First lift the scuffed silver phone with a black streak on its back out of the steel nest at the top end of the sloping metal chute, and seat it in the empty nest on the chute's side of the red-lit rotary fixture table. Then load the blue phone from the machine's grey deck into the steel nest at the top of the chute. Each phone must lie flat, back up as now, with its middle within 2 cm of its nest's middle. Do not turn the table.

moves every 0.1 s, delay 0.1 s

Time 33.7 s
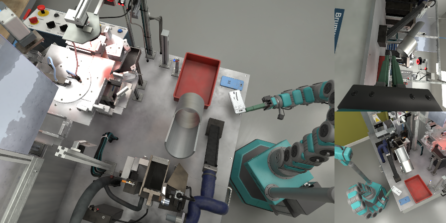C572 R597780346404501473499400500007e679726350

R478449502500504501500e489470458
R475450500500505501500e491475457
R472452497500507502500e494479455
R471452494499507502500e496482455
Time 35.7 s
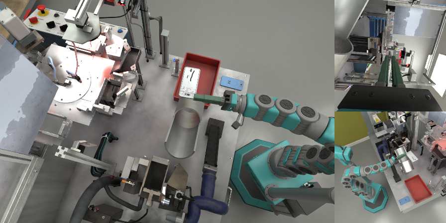C572 R520698330401500516500400500007e646691292

R450482486500504501500
R449487487501504501500
R447488486501504501500
R446490486
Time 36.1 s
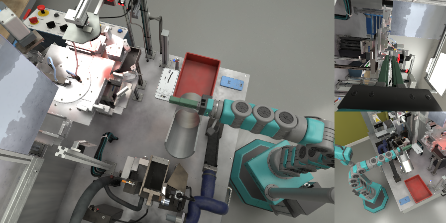C572 R498692324402501522499400500007e628690294

R446491488501502502500
R448489490
R450490492501502502500
R453493495
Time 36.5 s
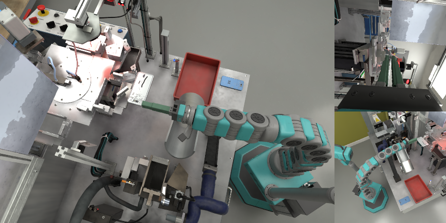C572 R474691319403502524499400501007e606695299

R457495499
R461499503
R466502506501500502500
R471502506
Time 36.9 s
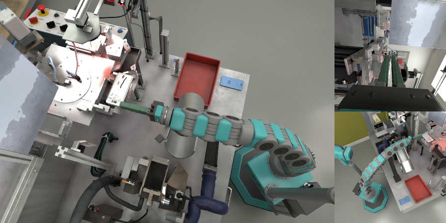C572 R456691319403501524499400501007e586705297

R477501505502499502500
R484502501
R492500501501499501500
R496501499
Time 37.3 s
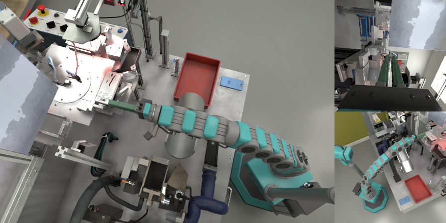C572 R447692321403500523500400500007e574712296

hold
hold
hold
hold
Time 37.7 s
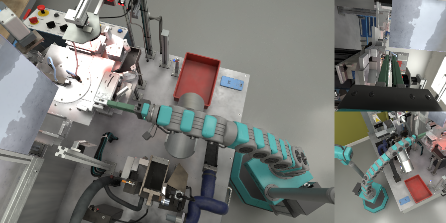C572 R447692321402500522500400500007e572713296

hold
R503498500
hold
hold
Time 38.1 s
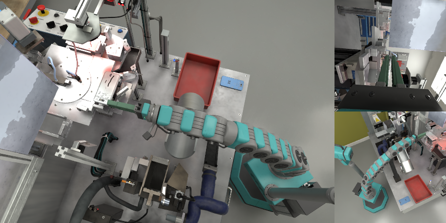C572 R447692321402500522501400500007e573713296

hold
R501500499
R501502499
R501505499
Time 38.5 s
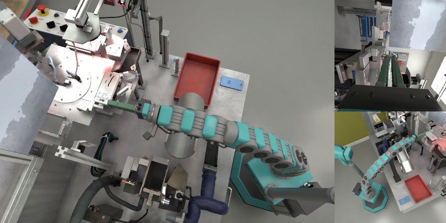C572 R447692321402500522500400500007e573713296

R500508498
R500510498
R501510499500501499500
R502509500
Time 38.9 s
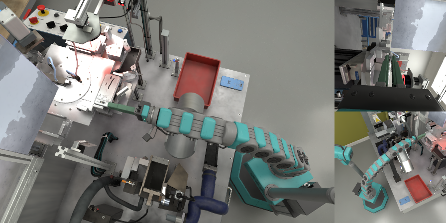C572 R446697320403500522500400500007e573713296

R502508499501500500500
R501507499
R501505500
R502502499
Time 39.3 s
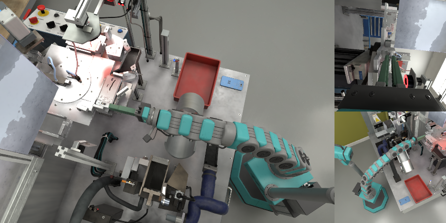C572 R446701320403500523500400500007e574714296

R502500499
R502500499
hold
hold
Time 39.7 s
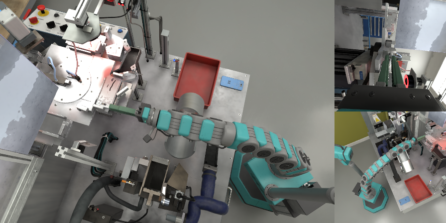C572 R446701320403499523500400499007e574715296

R502500499499500500510
R502500500499500500509
R502499500500500499500
R502499500
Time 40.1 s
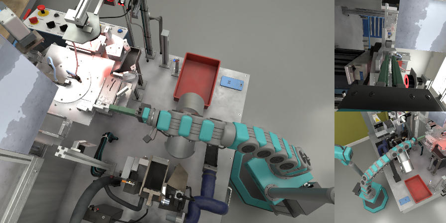C572 R446701320403499523501400500008e574715296

hold
hold
hold
R503498499
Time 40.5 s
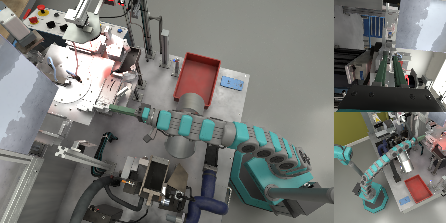C572 R446701320403500523500400500016e574715296

R505498499
R510496498
R514496497e510501498
R521496495e517500500
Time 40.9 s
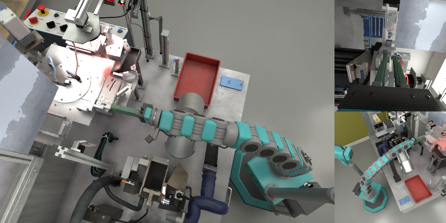C572 R449701320403500523500400500016e576714297

R525497494e522499503
R528494493
R529495493e527495512
R527495494
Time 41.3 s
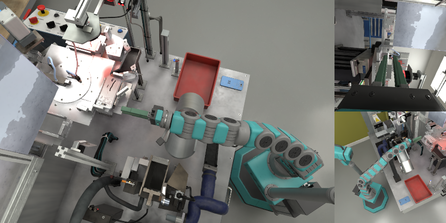C572 R459699317402500522500400500016e586714299

R523496494e520494514
R516497496e513494505
hold
hold
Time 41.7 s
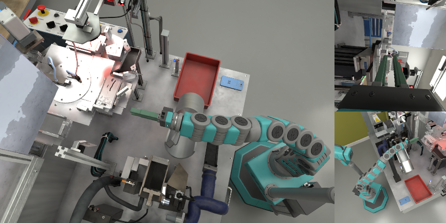C572 R467697315403500523500400500016e595712305

R502499501
hold
hold
R508498502499499501540
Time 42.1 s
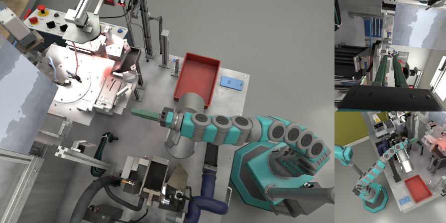C572 R467697315403500523500400500016e595711305

R515498505498498502540
R525498510498496503540
R534498511497494505540
R542495515495492506540e539510546
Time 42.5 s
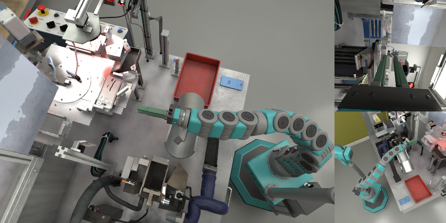C572 R475697319402497520504400502023e601712314

R546496516495491506532e544508543
R549497517495491506500e548508539
R551498517494490506532e551508535
R550500519492491504500e552505528
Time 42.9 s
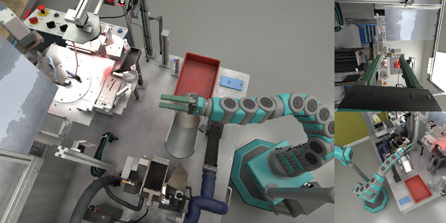C572 R498695327401486508514402513064e625718337

R547505520491492502500e550505522
R543511519489493500500e546504516
R540514520487494498500
R537515519486495497500
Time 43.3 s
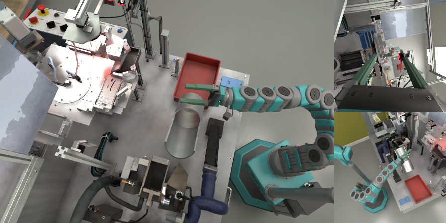C572 R515698334401485501515405528078e640722344

R535516519486496496500
R533516518487496496500
R533516520486496496500
R534519520485496495500e534481486
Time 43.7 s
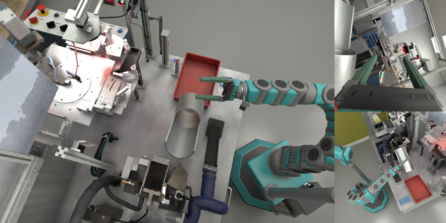C572 R529705343401489500509412547078e658720344

R536521521485496495500e532488488
R539522524483496495500e532493491
R541523524482496494500e530493491
R541525523483496494500e526492490
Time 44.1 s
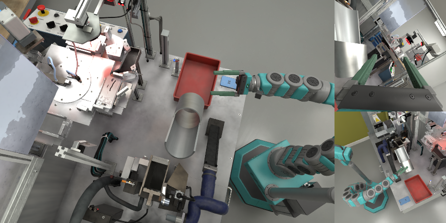C572 R545713352400494497502426567078e673717340

R539527523483497494500
R535530522483500494500
R531534522485503494500
R528539522486506493500
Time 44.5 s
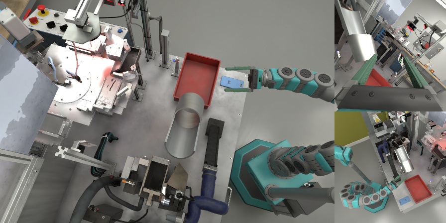C572 R561726362400501497497445583078e684716336

R525542521486507492500
R524543519486508492500
R524542520487509492500
R524542519488509492500
